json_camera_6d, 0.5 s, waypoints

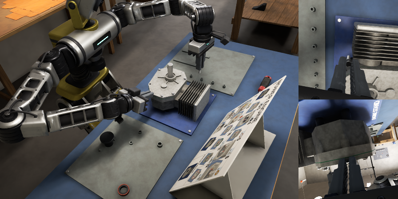R 0 -20 961, 63 -24 74, -76 -41 51, 5. L 204 -136 979, 8 73 68, -65 55 -52, 9. Base. Camera 1577, -7 -73 -68
{"right": {"position": [0.000, -0.020, 0.961], "rotation": [-0.174, 0.881, 0.439, -0.756, -0.406, 0.513], "gripper": 0.005}, "left": {"position": [0.204, -0.136, 0.979], "rotation": [0.754, 0.405, -0.517, -0.652, 0.555, -0.517], "gripper": 0.009}, "base": [0.000, 0.000, 0.000]}

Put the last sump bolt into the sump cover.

{"right": {"position": [0.001, -0.022, 0.964], "rotation": [-0.175, 0.881, 0.439, -0.759, -0.405, 0.510], "gripper": 0.007}, "left": {"position": [0.084, -0.112, 0.959], "rotation": [0.987, -0.151, 0.050, 0.140, 0.672, -0.728], "gripper": 0.000}, "base": [0.000, 0.000, 0.000]}
